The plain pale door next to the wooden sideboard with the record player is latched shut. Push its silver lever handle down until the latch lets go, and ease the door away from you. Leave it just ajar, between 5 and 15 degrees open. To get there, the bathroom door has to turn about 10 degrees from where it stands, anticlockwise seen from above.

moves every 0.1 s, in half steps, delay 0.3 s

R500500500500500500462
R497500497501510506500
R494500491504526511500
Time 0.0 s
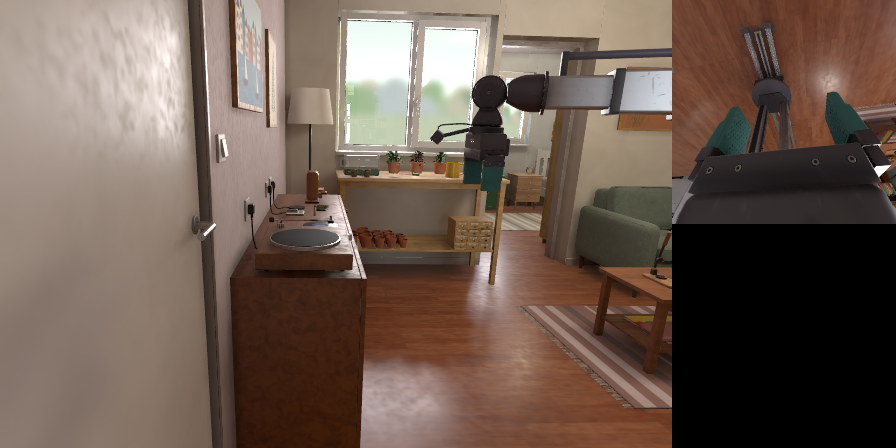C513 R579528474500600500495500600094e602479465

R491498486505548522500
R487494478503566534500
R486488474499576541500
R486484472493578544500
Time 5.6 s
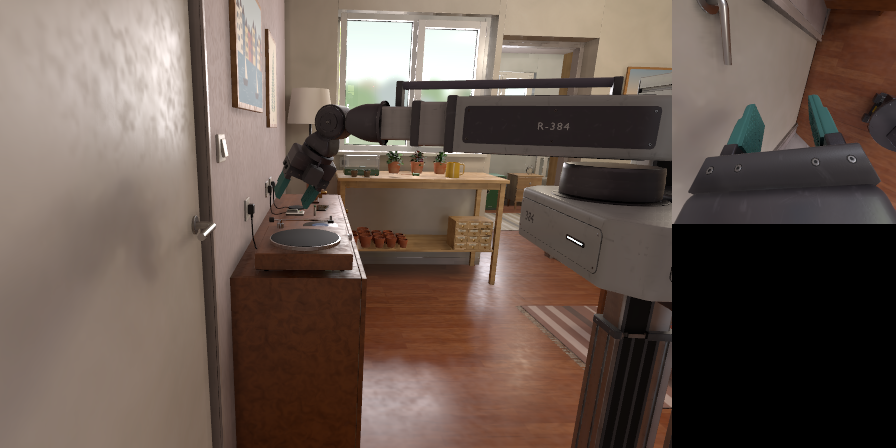C513 R476538473451585521584539538056e522495453

R500554500e500546500
R500558500e498546500
R500556500e498546500
R500556500e500546500
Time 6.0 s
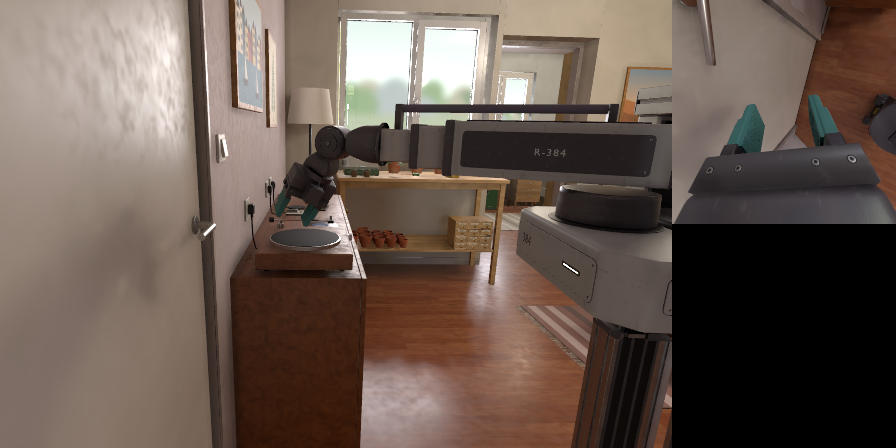C513 R476548473451585521584539538056e523505453

R500556500e500546500
R500556500e498546500
R500554500e500546500
R500556500e500546500
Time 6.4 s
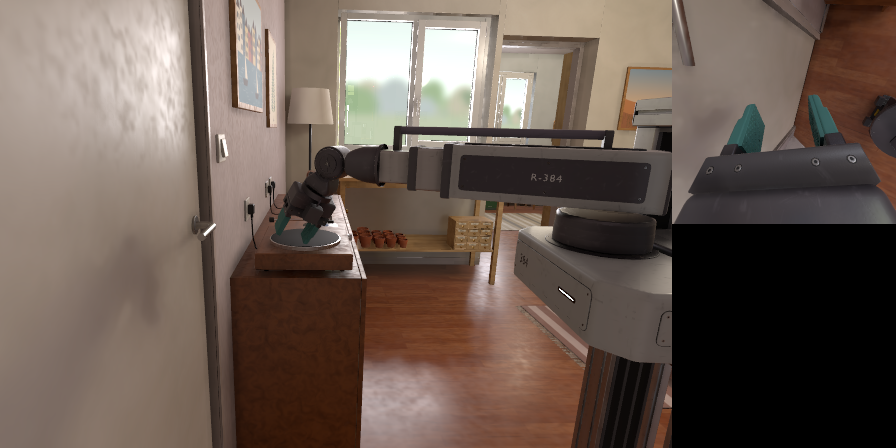C513 R476556473451585520584539538056e522515453

R500556500e498546500
R500554500e500546500
R500550500e502546500
R500540500e505544497
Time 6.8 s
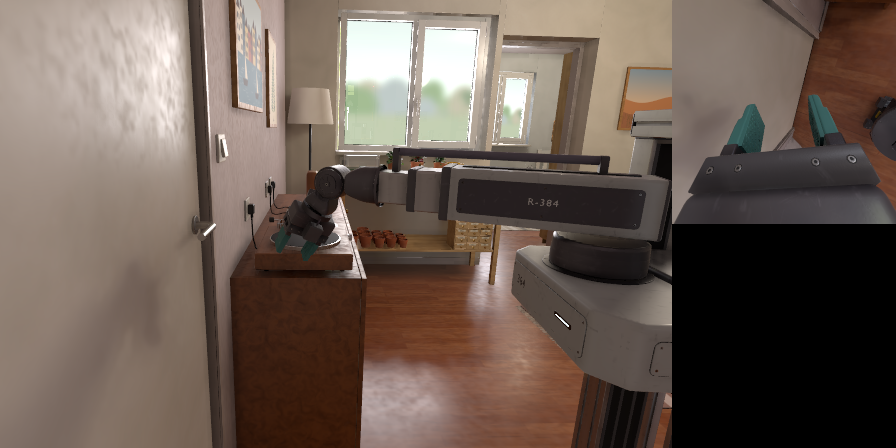C513 R476566473451585521584539538056e522525454

R500528500e504530499
R500514500e502514500
hold
hold
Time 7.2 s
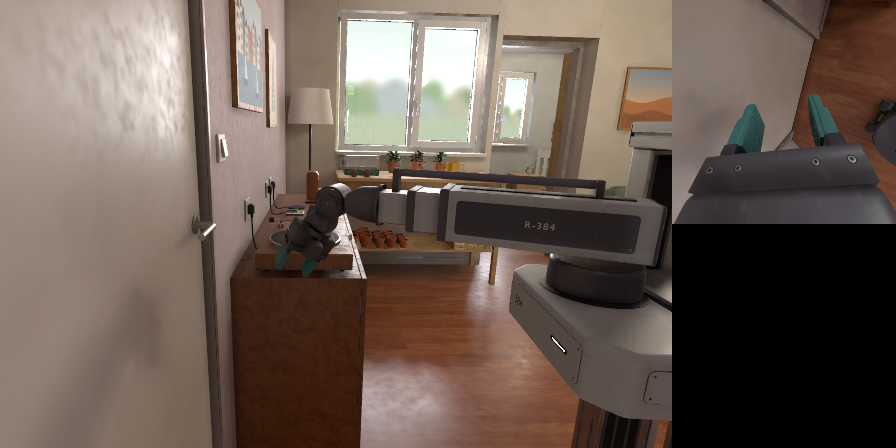C513 R476577473450584521583540538056e523535453

R498498500500500502500
R490494502498500509500
R481488506493502516500
R470478511489502525500
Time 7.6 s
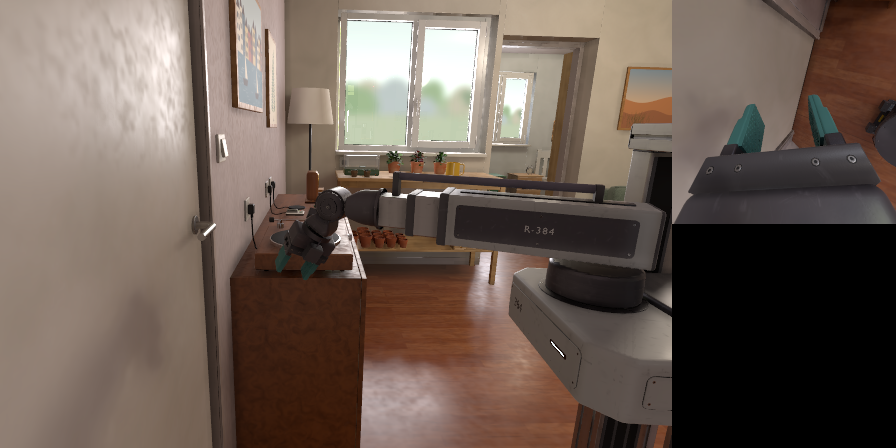C513 R476578473450584521583540538056e523537453

R460472513484502532500
R452468514481502535500
R446466516479502535500
R443462519479502533500
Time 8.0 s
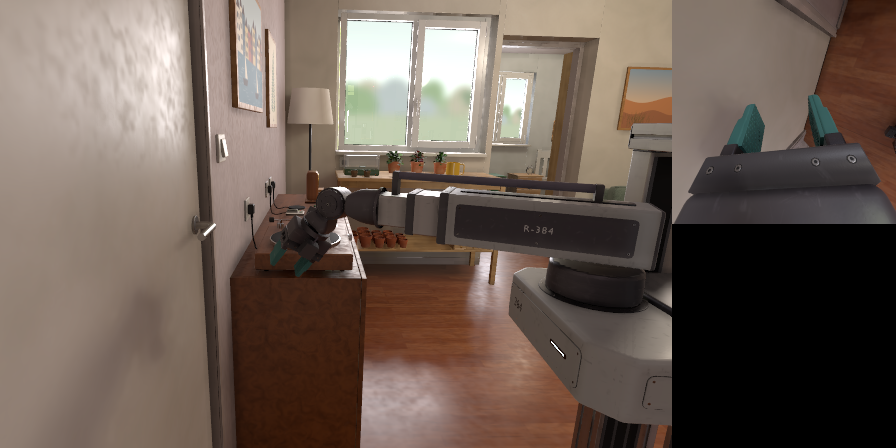C513 R472575474442579518579550535056e523537455

R437462520476500532500
R423460521474500530500
R410462521473502528500
R398468522476502522500
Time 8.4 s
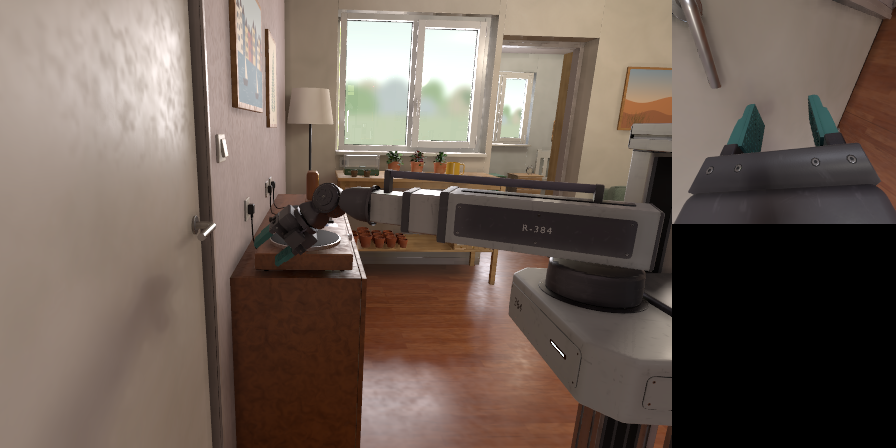C513 R460567478423563507563574523056e520537462

R392476519481502516500
R397490514485500507500
R409500507492500500460
R429508503497500495460
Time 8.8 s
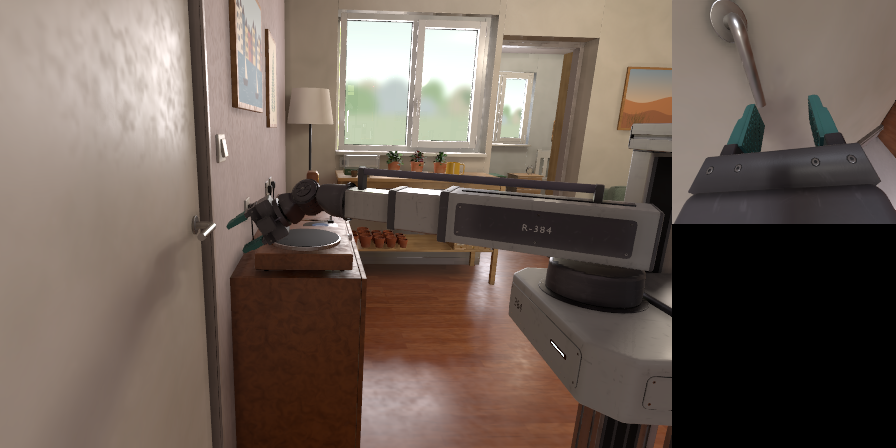C513 R441561483413549498549587508056e508537471

R447510499498500492460
R467508499499500494500
R479506498499500496460
R491504498500500498461
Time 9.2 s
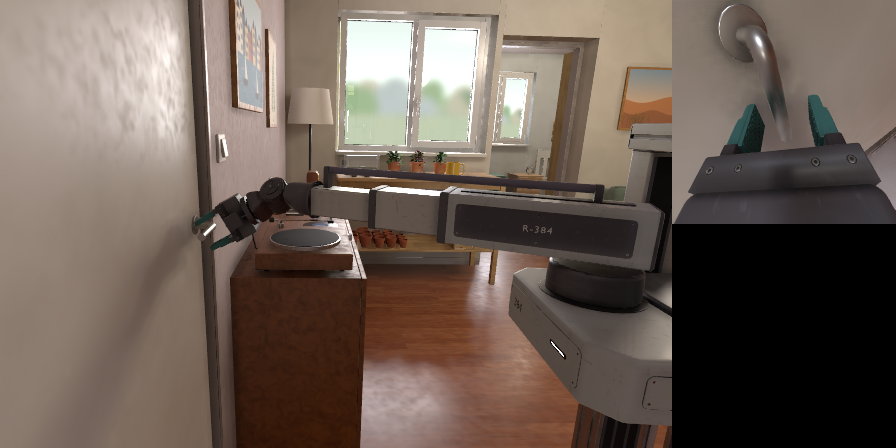C513 R423561484413550496549587503053e489537475

hold
R500500500500500500500
hold
hold
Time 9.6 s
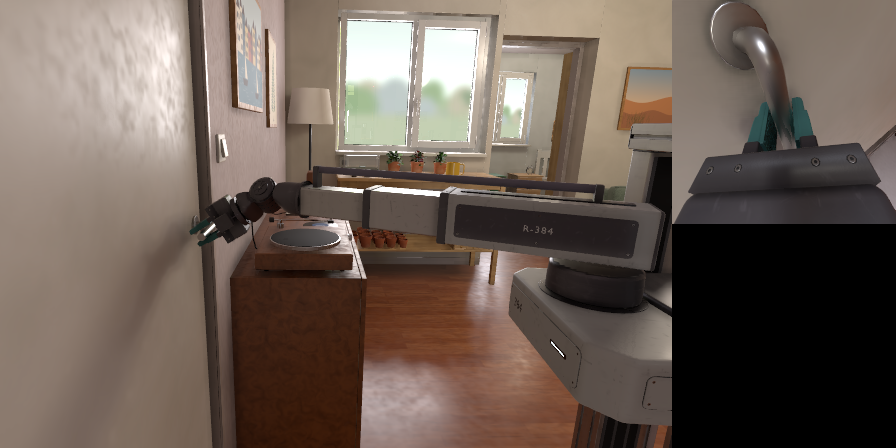C513 R419562484415552495552585503019e484537476

hold
R506504501507496494500
R506514501516490490500
R507526503527484482500
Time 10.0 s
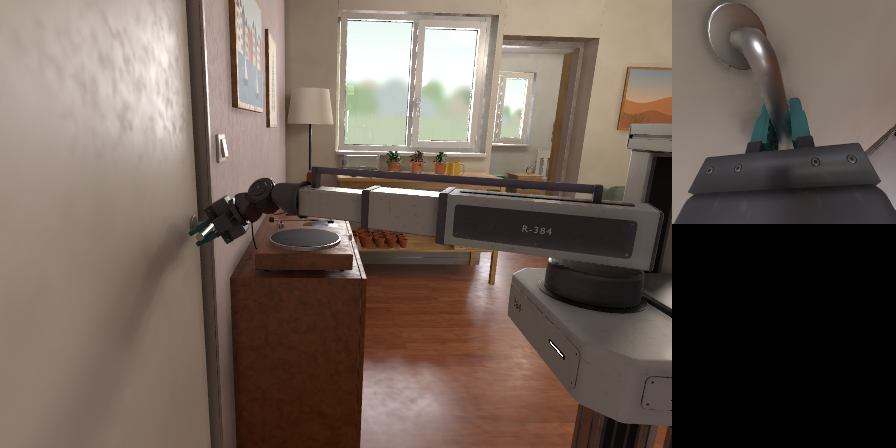C513 R419562484415552495552585503018e483537476

R505532503532478479500
R504534507530474477500
R504534509527472476500
R503534512525472474500
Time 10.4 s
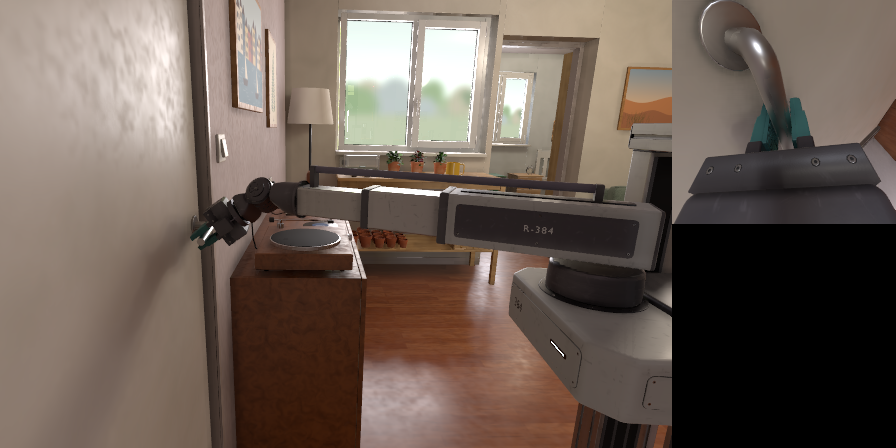C513 R420565484420559497558580515018e482537475

R503534514523472473500
R499530515519474475500
R493524514516476480500
R478516511511478485500
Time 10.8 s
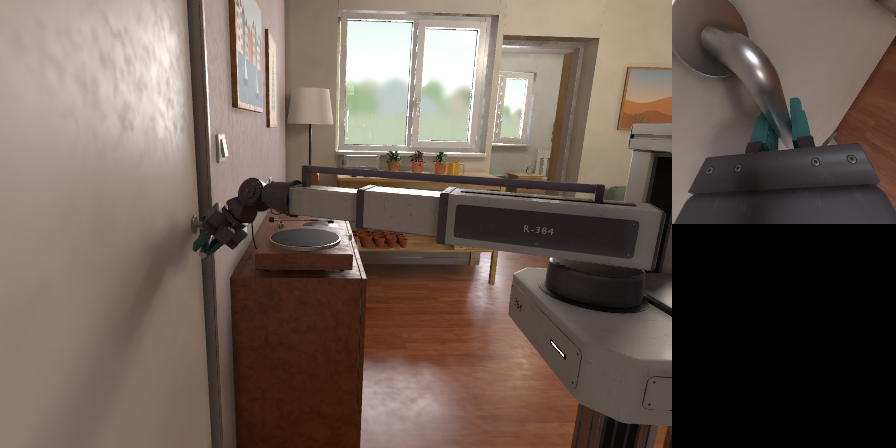C513 R420572486430572498567566535018e478537476

R463510508506480490500
R450506505505482495500
R441502502503482497500
R436496497499486504500
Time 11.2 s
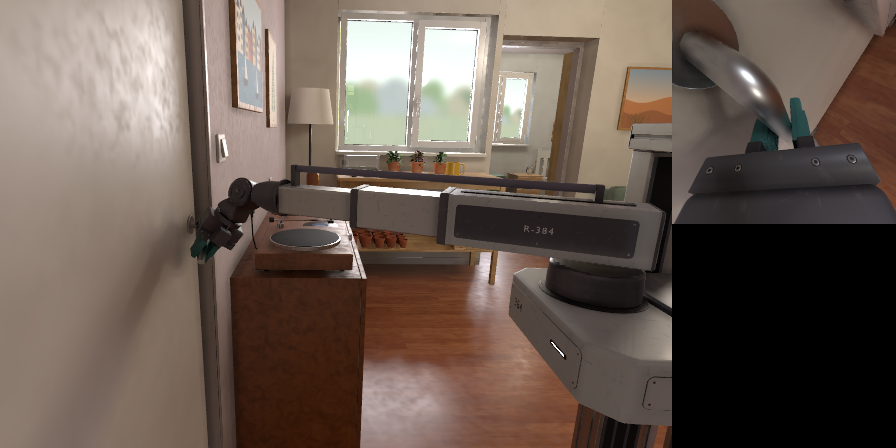C513 R417575488438578497569556545018e471537479

R431490494496492509500
R432482490491500514500
R436476487488506519500
R444472486484510520500
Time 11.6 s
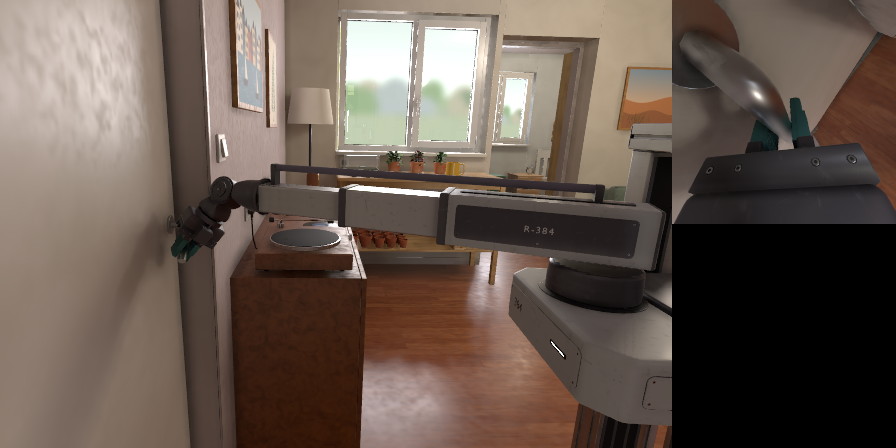C513 R407574488437578492566558548018e460537482

R450470486482512520500
R461468488478516521500
R469468490478516519500
R480470494477516517500
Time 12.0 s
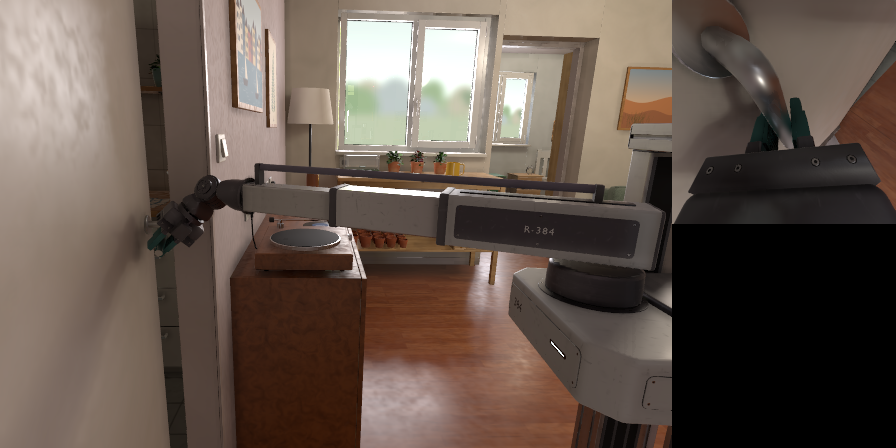C513 R393570485430569484560570540018e451537483

R487474497481514514500
R493484497490508508500
hold
R502498500
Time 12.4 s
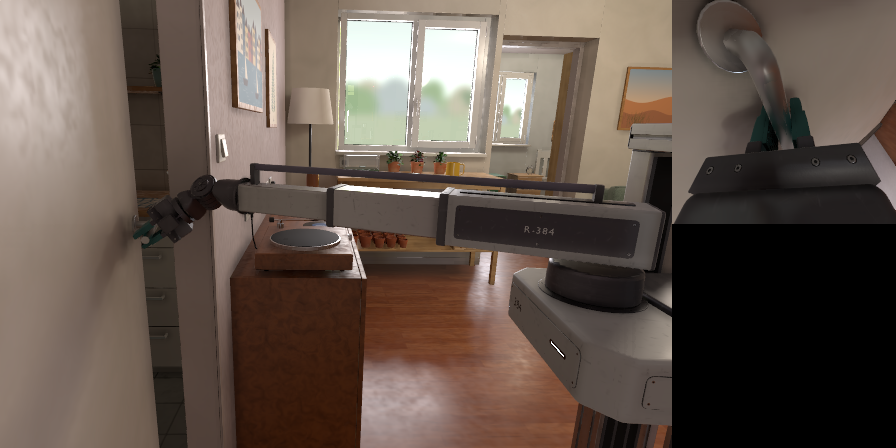C513 R386564483420557480554582519018e448537483

hold
R502498500504502501500
hold
hold
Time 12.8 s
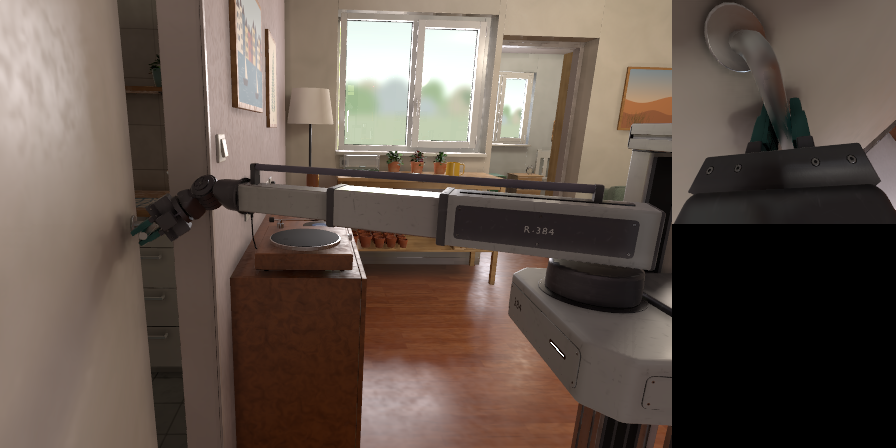C513 R385563483418553479551585512018e448537483

R502498500504502501528
hold
hold
hold
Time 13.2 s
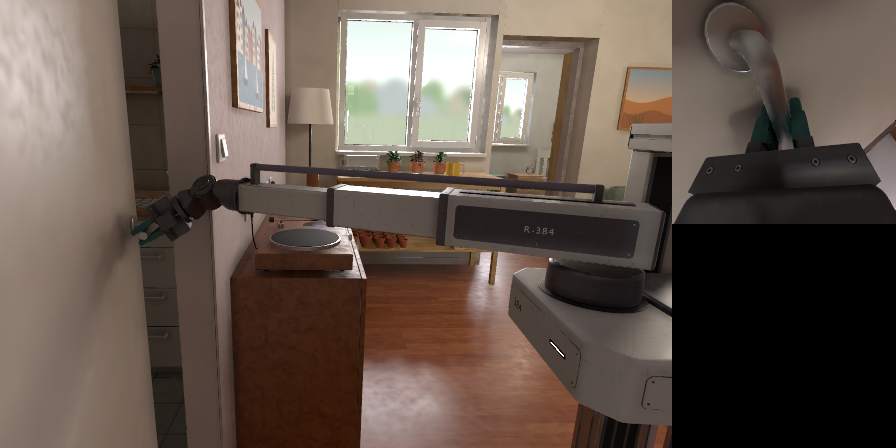C513 R385563483418553479551585512017e449537483

hold
hold
hold
hold
